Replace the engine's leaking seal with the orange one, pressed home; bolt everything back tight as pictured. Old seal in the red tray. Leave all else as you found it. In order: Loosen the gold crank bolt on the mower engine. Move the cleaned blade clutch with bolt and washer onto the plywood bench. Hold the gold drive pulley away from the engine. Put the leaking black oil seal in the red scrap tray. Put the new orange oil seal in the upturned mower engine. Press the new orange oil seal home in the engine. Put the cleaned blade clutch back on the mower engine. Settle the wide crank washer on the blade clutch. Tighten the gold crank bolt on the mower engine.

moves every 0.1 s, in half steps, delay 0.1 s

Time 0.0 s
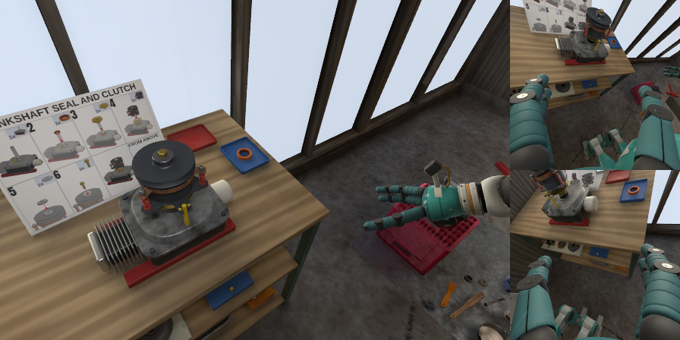C546 R576622345426561529553527580126t500425646i512574647m488574647e676635335 L477589252497556583593470523126t500575645i512426647m488426647e460614158

hold
R500496500 L500496500
R500486500e500488500 L500486498e494492509
R500472498e500476498 L502474499e493482513
R500462498502500500500e501464496 L502462499502500500500e496470509
R500452498e503454497 L500454498e497460505
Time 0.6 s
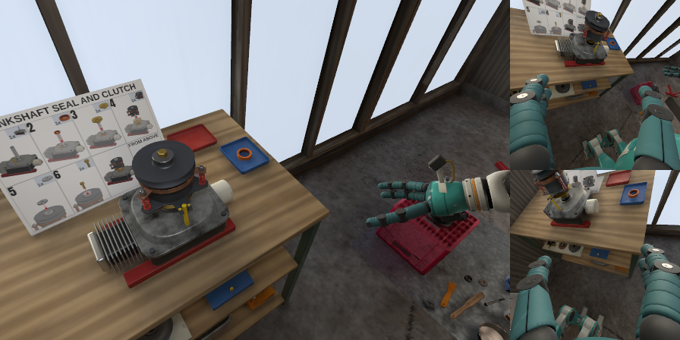C546 R576618344426560529553527580126t500425646i512574647m488574647e676632335 L478585252497555583593470523126t500575645i512426647m488426647e459612160

R500442500e502444499 L500442498e498448508
R500440500e503440497 L500440500e499446506
R502446500e505444495 L502446500e502448500
R502456499502500500500e506456493 L502456499e503458497
R500462498e504462493 L500462498501500502500e503464497
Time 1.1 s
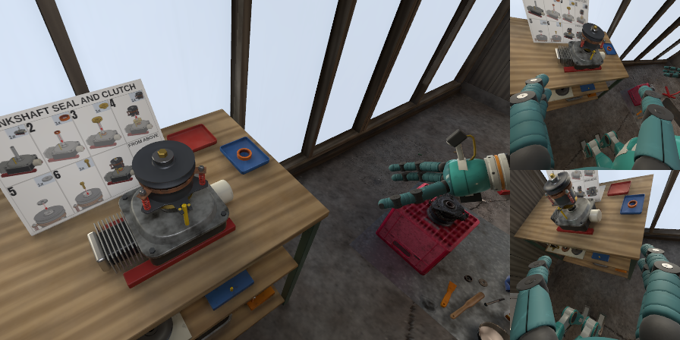C546 R576603344426560529553527580126t500425646i512574647m488574647e677617334 L478570251497555584593470523126t500575645i512426647m488426647e459598161

R500458498e504458491 L500460498e504462493
R500452500500500502500e507450489 L502454499e506452491
R500456500e509452488 L502458499e507454489
R502458499e509450488 L500458498e508454485
R500460498e507452487 L500460498e510456486
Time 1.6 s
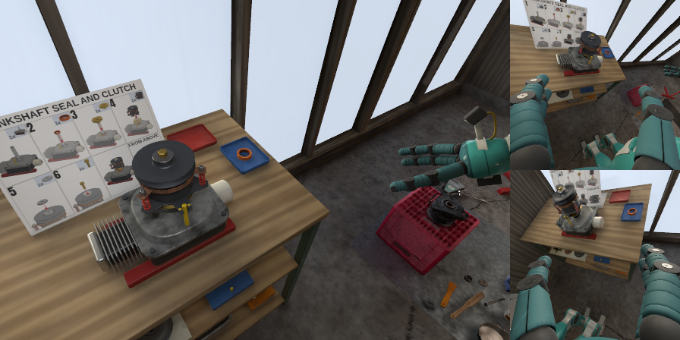C546 R577591344425559529553527581126t500425646i512574647m488574647e678604332 L479558250496554584593471523126t500575645i512426647m488426647e460586159

R500460500e510450486 L500460500e510454486
R500462500e510450484 L500464500e513456483
R500468500e511452482 L500470502e513456481
R498476501e511454480 L497476503e516456477
R499488504499500498500e511464480 L496486507499500498500e516464477
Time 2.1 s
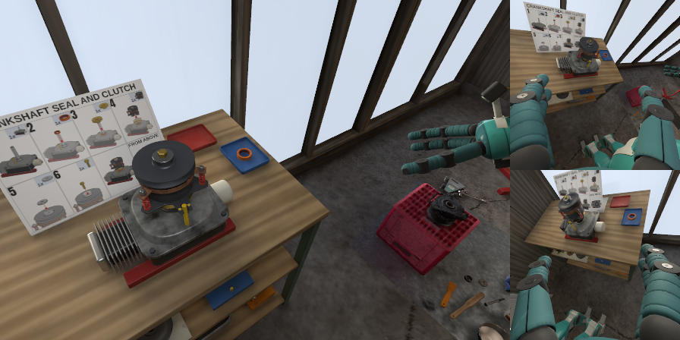C546 R577580344425559530553527581126t500425646i512574647m488574647e681591328 L479548251496554584593471523126t500575645i512426647m488426647e463574155

R499504506497500497500e505482489 L494504509497500497500e506484491
R497506503 Le500498502
R498508501
hold
hold
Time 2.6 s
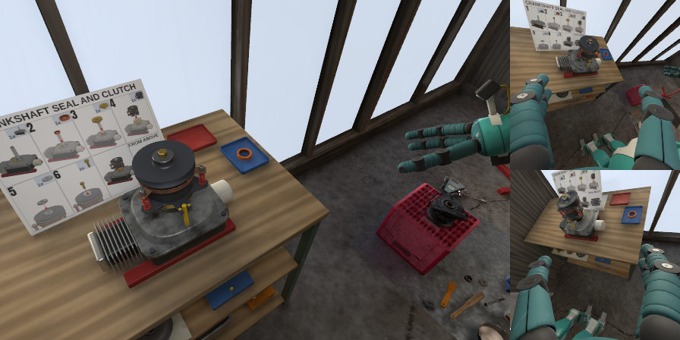C546 R576582345426561528553527580126t500425646i512574647m488574647e682586326 L477548252497556583593470523126t500575645i512426647m488426647e465570153

L502498499500500500500
L500498500
hold
hold
hold
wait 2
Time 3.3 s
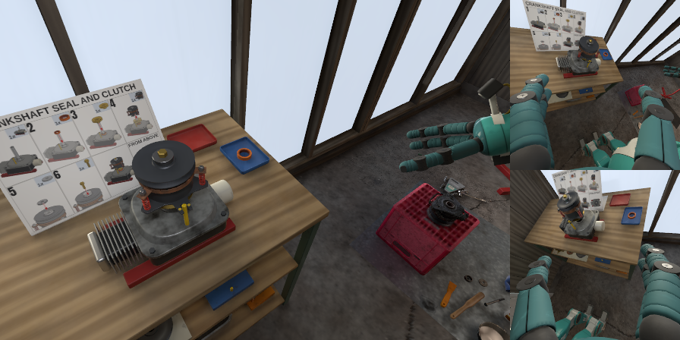C546 R576581345426560529553527580126t500425646i512574647m488574647e682586326 L477548252497556583593470523126t500575645i512426647m488426647e465569153

B505498502
B513493506
B523487510
R500502510498500500500 B533483514
R500502508 B542479517
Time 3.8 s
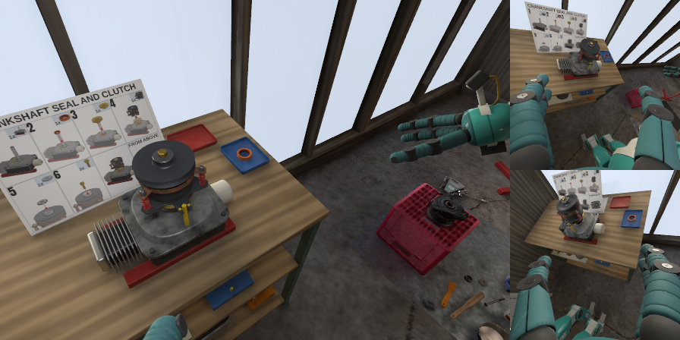C546 R573581351425560527551527581126t500425646i512574647m488574647e680586333 L476548257495555583592470525126t500575645i512426647m488426647e465569157

B549475520
B554473522
B557472524
B558471525
B558471524
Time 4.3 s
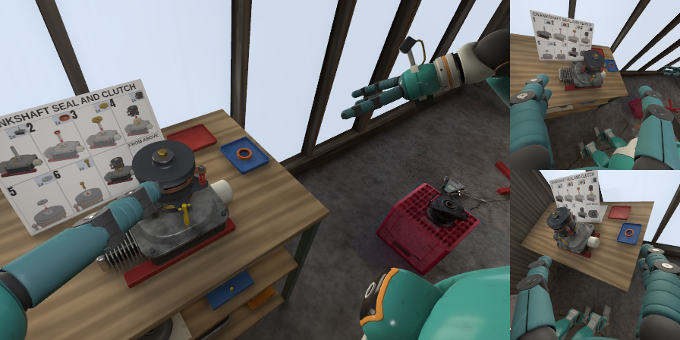C546 R556581382423561521545527585126t500425646i512574647m488574647e666586369 L468548279488556582590470533126t500575645i512426647m488426647e465569177

B555472523
B551474522
B546476520
B538480516
B530485512
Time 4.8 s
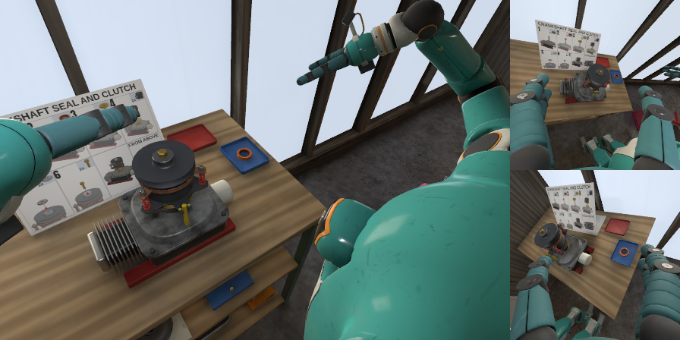C546 R537581410422561514537528589126t500425646i512574647m488574647e647586408 L458548301482556581587470540126t500575645i512426647m488426647e464569199

B520490509
B510495505
hold
hold
hold
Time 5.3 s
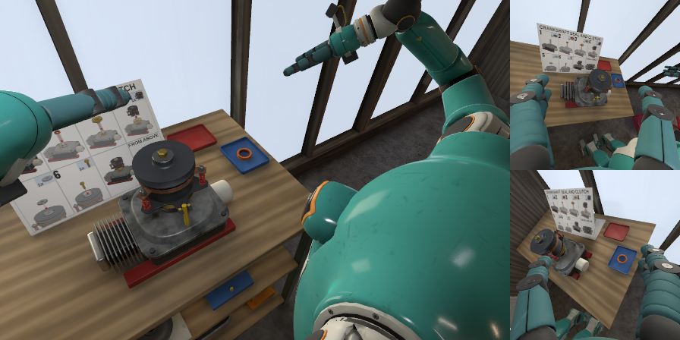C546 R532581417422561512535527589126t500425646i512574647m488574647e640586420 L455548305480556581586470542126t500575645i512426647m488426647e463569206

hold
hold
hold
hold
hold
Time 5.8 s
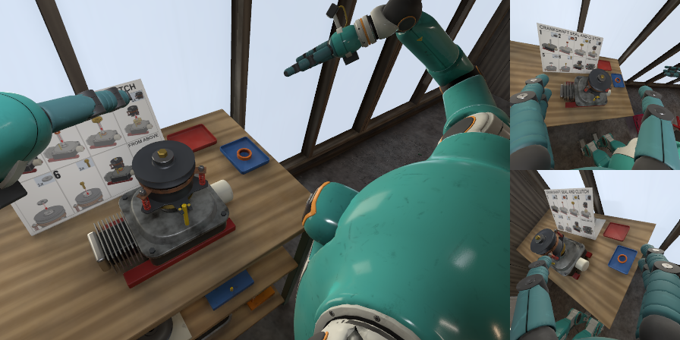C546 R532581416422561512535527589126t500425646i512574647m488574647e640586420 L455548305480556581586470542126t500575645i512426647m488426647e463569206

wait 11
Rt500498499i500503499m500503499
Rt500490494i500510495m500510495
Rt500481487i500520488m500520488
Rt500477483i500524484m500524484
Rt500482485i500520486m500520486
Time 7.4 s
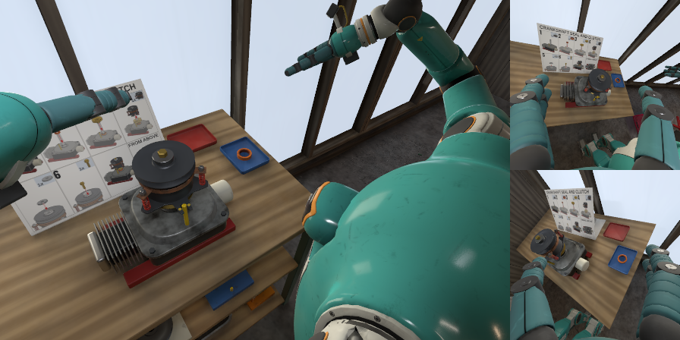C546 R532581416421561512535527589126t500416640i512583642m488583642e640586420 L455548305480556581586470542126t500575645i512426647m488426647e463569206

hold
hold
hold
R499502498t500500501i500499500m500499500 L500504500t500499500i500501500m500501500
R490516491499494504500t500509508i500490506m500490506 L498522501502508499500t500491500i500509500m500509500
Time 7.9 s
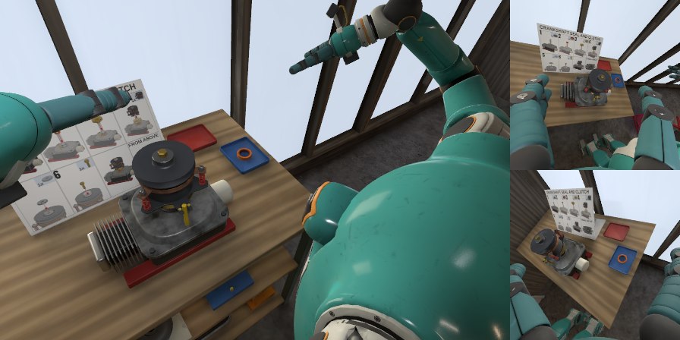C546 R532581416421561512535527589126t500399626i512602629m488602629e640586420 L455548305480556581586470542126t500575645i512426647m488426647e463569206

R478532482498488508500t500512510i500487508m500487508 L495546505505516495500t500488500i500512500m500512500
R466548471499480514500t500512509i500487508m500487508 L489572512508522494500t500489500i500511500m500511500
R456558462500476518500t500512509i500488508m500488508 L487588517508528494500t500492500i500511500m500511500
R450568454501474521500t500501501i500499501m500499501 L493596529504532493500t500493500i500511500m500511500
R448566452502474523500t500509505i500492504m500492504 L500594541498532493500t500494500i500511500m500511500
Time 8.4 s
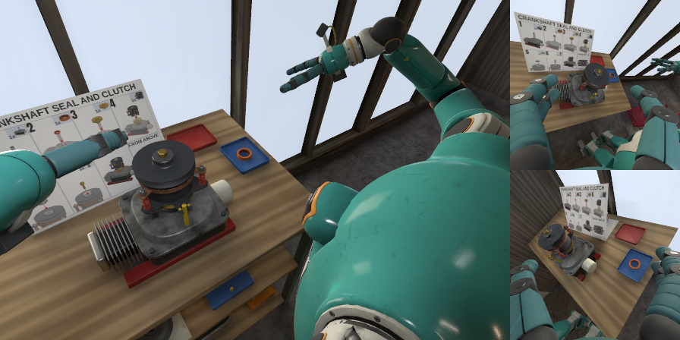C546 R525591410415553501520531593126t500412637i512587638m488587638e637599419 L453562308495552585590465526105t500562646i512440647m488440647e461587207

R447566448504476526500t500503502i500497502m500497502 L506582559487530495500t500494500i500511500m500511500
R448562446503480528500i500496503m500496503 L511564573478526497500t500494499i500511496m500511496
R450554446506482526500t500501501i500498502m500498502 L513544573473518501500t500493499i500511492m500511492
R453546447508486525500t500512505i500490504m500490504 L510528566470512503500t500492500i500513486m500513486e453448573
R452542443510490525500t500532510i500475508m500475508 L509516562468508504500t500491497i500512487m500512487e452466595
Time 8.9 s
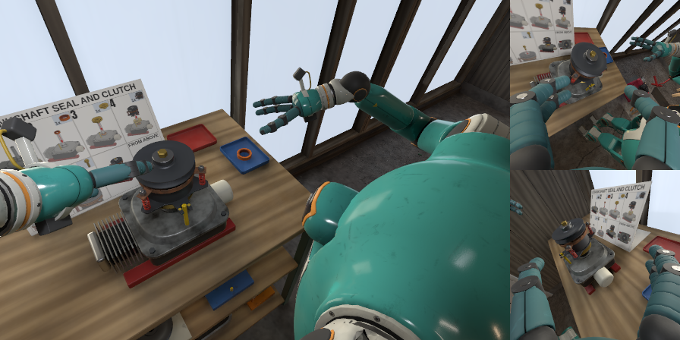C546 R510607395407532483493529596126t500417640i512582642m488582642e631623410 L455582324519563575593463508076t500552645i512459643m488459643e455586218

R450540438510492525500t500504502i500496502m500496502 L510512560468504506500t500491494i500511492m500511492e456472609
R445534431511496523500t500490497i500507498m500507498 L510506560465502510500t500491490i500510496m500510496
R444536426510500519500t500482493i500514495m500514495 L508508558463500509500t500487487i500506499m500506499
R444532426511504513500t500491496 L505504555465500510500t500489490i500505500m500505500
R447528431508506508500 L504506550465498510500t500492494i500503500m500503500
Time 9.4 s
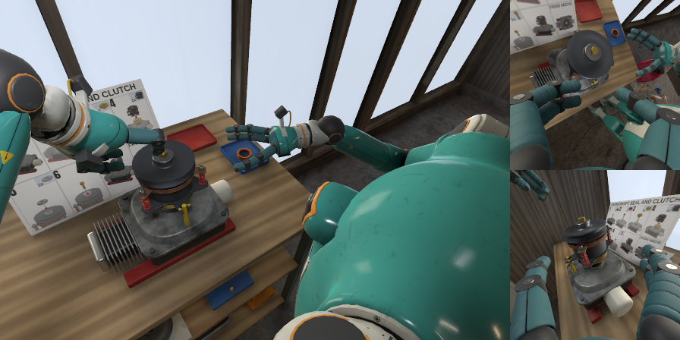C546 R496617377403513480482516597126t500422644i512577644m488577644e619642396 L457586340517585550595472514044t500536636i512475631m488475631e444577247

R455520441505508503500 L502506548464498512500t500495498e503458604
R467514457504508501500t500499500 L502506548464498512500t500495500e510444591
R482508473 L501508546466496512500t500494500e518438583
L500512543466496514500t500496500e523446582
R499500498 L499512537470496513500e527452573
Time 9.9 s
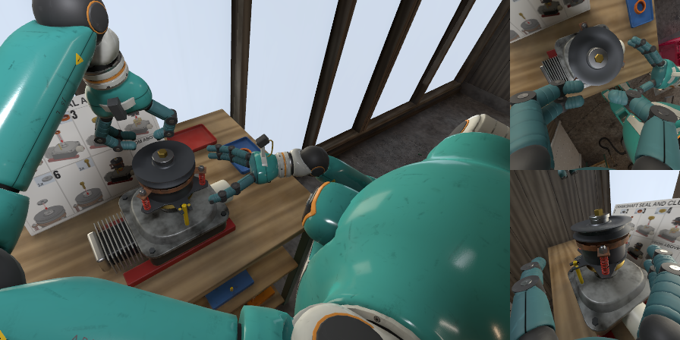C546 R485622362402510486487510599126t500418642i512580643m488580643e607654378 L457588352508598519596487524030t500525630i512478631m488478631e445565274

R500502502500500498500 L497518528475494510500e525464558
L498510518485490509500e518466533
L498510508493482502500e510474511
L500500500500478500500e503480497
L499498498502476500500
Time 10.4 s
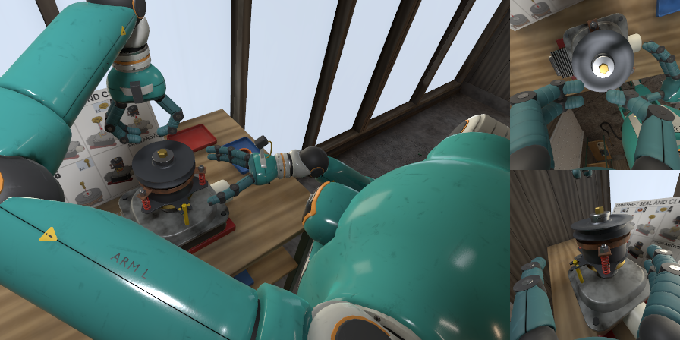C546 R485623362402511486487510599126t500418642i512580643m488580643e606654378 L456592358500600499594500534028t500523630i512478631m488478631e450555287

L500502500500476500500
L500500502500478500500
L500500502500478500500
L500502500500476500500
L500508498500480500500
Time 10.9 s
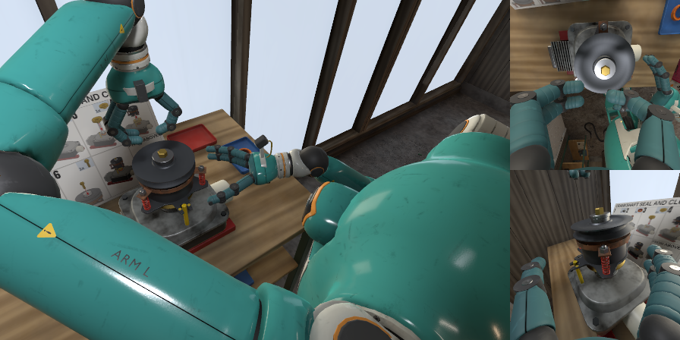C546 R485622362402511486487510599126t500418642i512580643m488580643e606654378 L456592358500600500584500554028t500523630i512478631m488478631e450553287

L500520498500490500500
L500522500500496500500
hold
L500502500
hold
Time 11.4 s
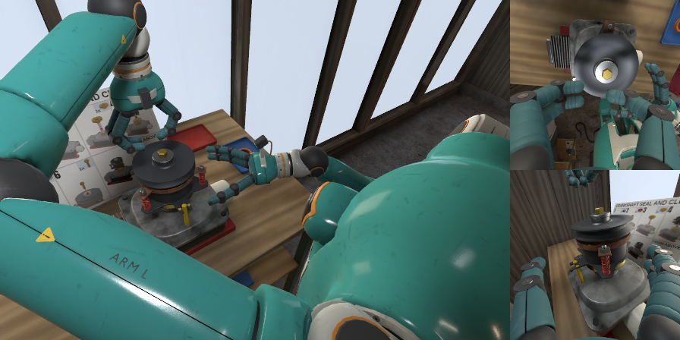C546 R485622362402511486487510599126t500418642i512580643m488580643e606654378 L456595358500600500579500562028t500523630i512478631m488478631e450554286

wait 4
L503504505500538500500t500499499i500501499m500501499
L504510507500578500500t500495497i500505498m500505498
L504512509500594500500t500499499i500502499m500502499
L504510509500594500500t500494498i500505498m500505498
L504510509500594500500t500502502i500498501m500498501
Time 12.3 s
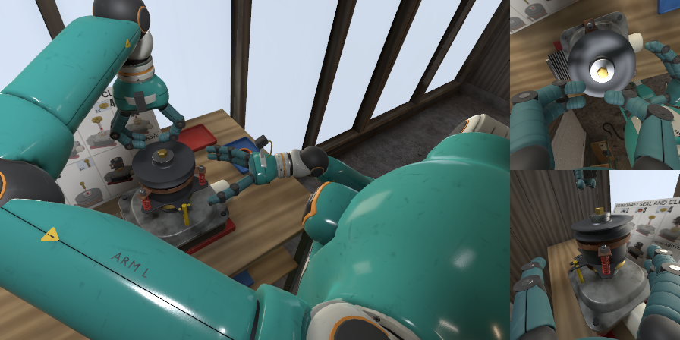C546 R485622362402511486487510599126t500418642i512580643m488580643e606654378 L457597359500600500598500520023t500520628i512481629m488481629e450557288

L504512507500594498500t500502502
L504512507502594499500
L504512509502594500500i500499501m500499501
L506512510500594500500
L504512509500594500500e502504507
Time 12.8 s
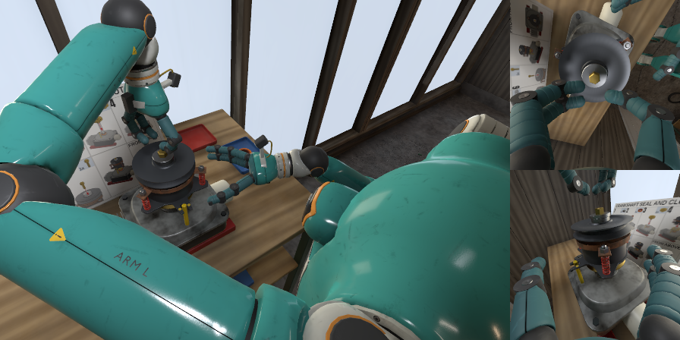C546 R485622362402511486487510599126t500418642i512580643m488580643e606654378 L458600362500600500577500437025t500522630i512479630m488479630e450560290

L504510509502594499500
L504510507500588498500
L503516505500554500500
L501520502500520500500
L500520500
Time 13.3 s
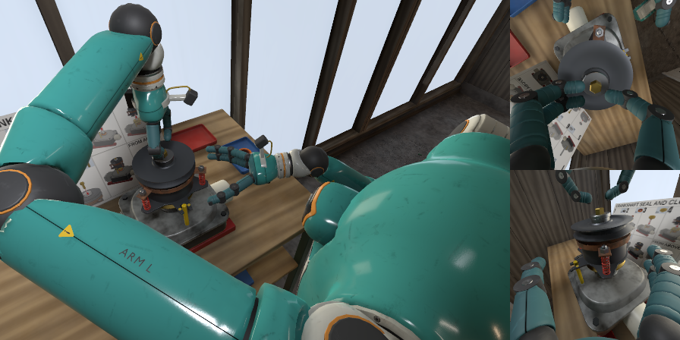C546 R485622362402511486487510599126t500418642i512580643m488580643e606654378 L459603364500600500512500401026t500522630i512479631m488479631e450563292

L500516498
L500510500
L500508500
hold
hold
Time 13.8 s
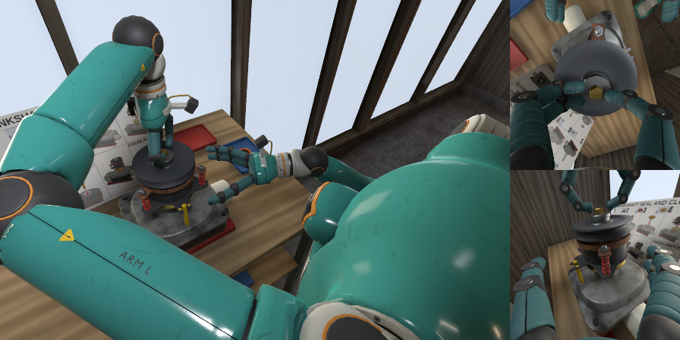C546 R485622362402511486487510599126t500418642i512580643m488580643e606654378 L459607364500600500511500401026t500522630i512479631m488479631e450565292

hold
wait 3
L501498496
L502498492500498500500
hold
hold
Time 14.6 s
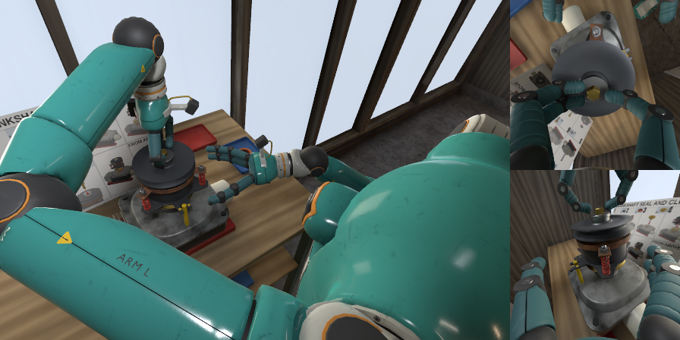C546 R485622362402511486487510599126t500418642i512580643m488580643e606654378 L459607363500600500511500401026t500522630i512479631m488479631e450565291

L500500498
hold
L498500500
Lt500495500i500504500m500504500
Lt500494500i500505500m500505500
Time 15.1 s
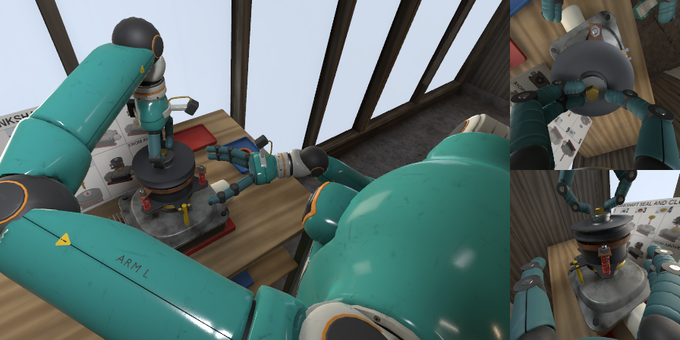C546 R485622362402511486487510599126t500418642i512580643m488580643e606654378 L459607363500600500512500401025t500522630i512479631m488479631e449565290

L502500500500498500500i500505500m500505500
Lt500497500i500505500m500505500
L500500500500498500500t500498500i500505500m500505500
Lt500497500i500505500m500500499
L500500498500498500500t500497500i500505500m500499500
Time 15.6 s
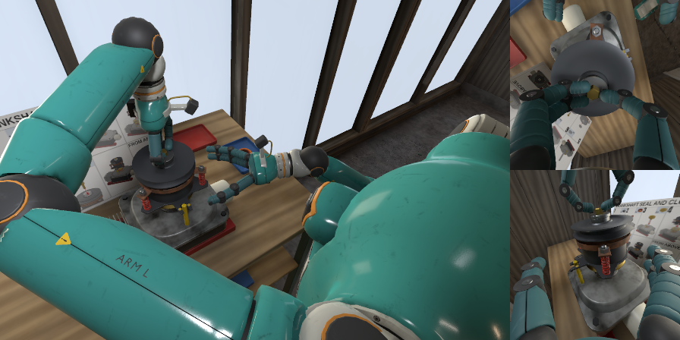C546 R485622362402511486487510599126t500418642i512580643m488580643e606654378 L459607363500600500513500401012t500515630i512487631m488485631e449565291

Lt500496500i500505500
L500500500500498500500t500496500i500505500
L500502500500496500500t500499499i500506499
L500502500500494500500t500501500i500507499
L498502500500486500500t500497497i500504497m500504498
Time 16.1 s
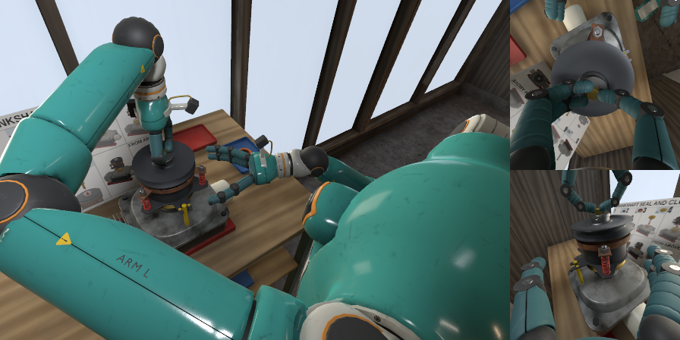C546 R485622362402511486487510599126t500418642i512580643m488580643e606654378 L459607363500600500516500401009t500512630i512490632m488484631e449565291

L499502498500472502500t500493496i500505496m500506497
L499500498500454502500t500490494i500506495m500508496
L498500500500438500500t500491495
L496500499500418500500i500507495m500509496
L497500497500400502500
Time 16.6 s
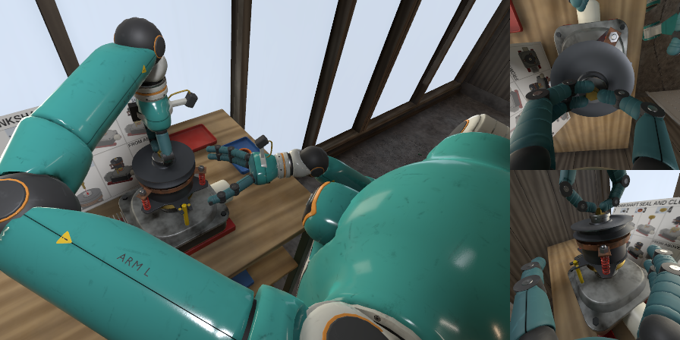C546 R485622362402511486487510599126t500418642i512580643m488580643e606654378 L460607363500600501553500415007t500512629i512491631m488484631e449564291

L497500497498392501500
R499500498 L495500495498388500500
L495500495500388500500
L496500493500390502500
L496500491498390501500
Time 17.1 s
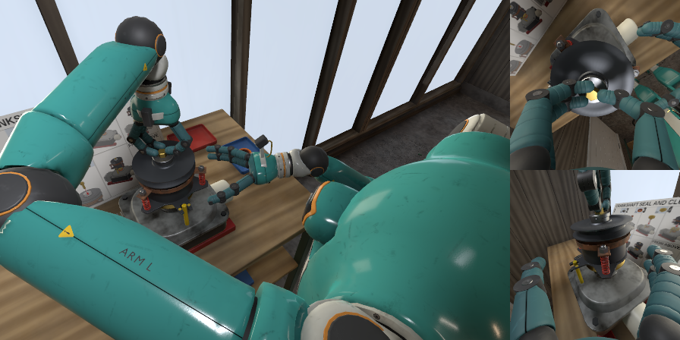C546 R485622362402511486487510599126t500418642i512580643m488580643e606654378 L460607364500600501600500499007t500511629i512491631m488484631e450563291

L497500489498388500500e500486494
L497500487498388500500
L499500487498390501500
L501500488498390501500
L503500488498390500500
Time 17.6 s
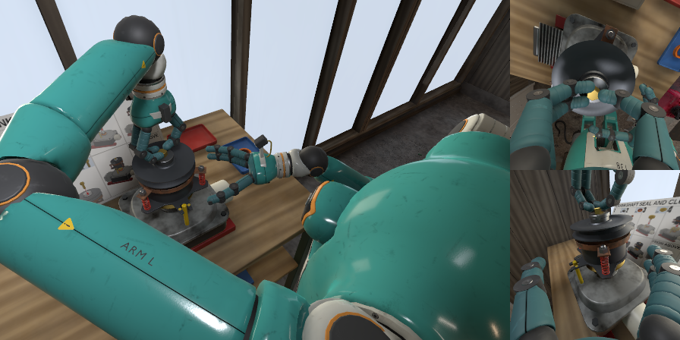C546 R485622363402511486487510599126t500418642i512580643m488580643e606654378 L459607364499600500553500585007t500513629i512492631m488485631e450560291

L503500488498390500500
L505500489498390501500
L507500489498390501500
L506502491500390500500
L506502493500392500500
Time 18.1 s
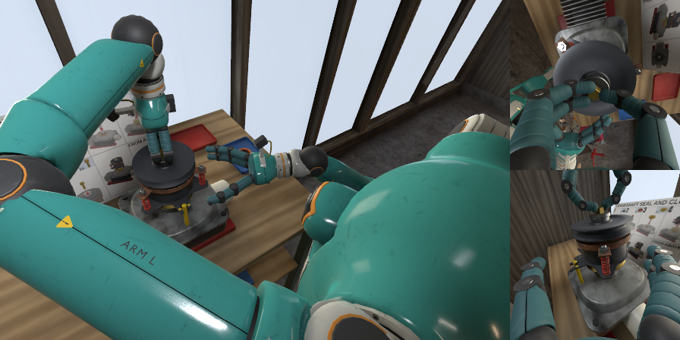C546 R485622362402511486487510599126t500418642i512580643m488580643e606654378 L458607364500600500455500589007t500514630i512493630m488487630e450558290

L506502493498392500500
L506502493498390500500i500504497m500505496e503484497
L505502495498390500500
L505502495498392500500
L505502495500392500500
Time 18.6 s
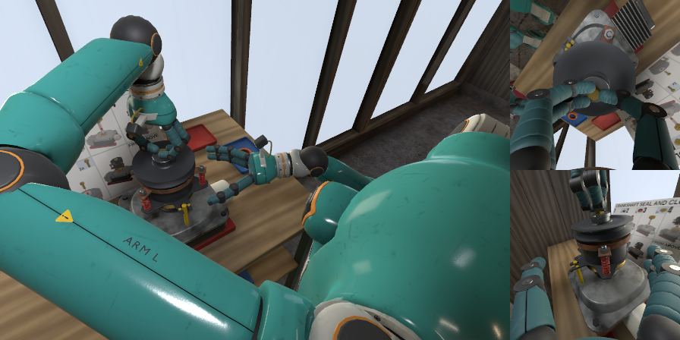C546 R485622362402511486487510599126t500418642i512580643m488580643e606654378 L458607363500600500400500508007t500514630i512492630m488486630e451555289

L505502497500390500500
L505502497498390500500
L505502497498390500500
L504502499500398502500
L502502499500436502500
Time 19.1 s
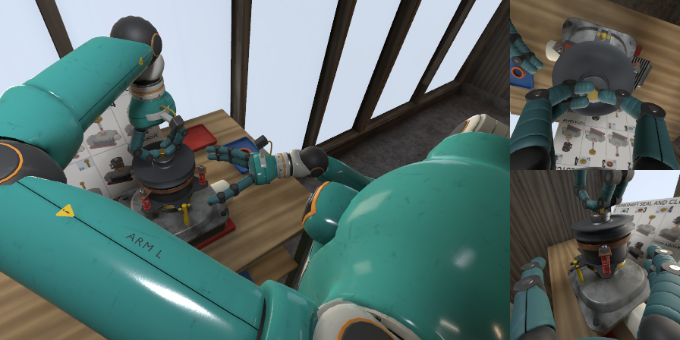C546 R485622362402511486487510599126t500418642i512580643m488580643e606654378 L459607363500600500441501420007t500512630i512491630m488485630e452552289

L502502499500476500500
hold
hold
L502502500500502500500t500493496i500504499m500506498
L502502500500510500500t500498498i500502499m500502499
L502502500500546500500t500501500i500499500m500499500
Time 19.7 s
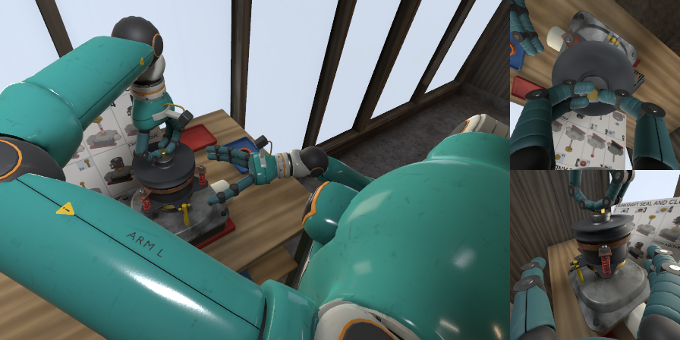C546 R485622362402511486487510599126t500418642i512580643m488580643e606654378 L459607363500600501457501410007t500512630i512491630m488485630e452551289

L502502500500586500500t500502500i500498500m500498500
L502502499500604498500t500504500i500496500m500496500
L502500500500608498500t500505500i500495500m500495500
L500500500500608500500t500509500i500490500m500494500
L500500502500606500500t500507500m500497500
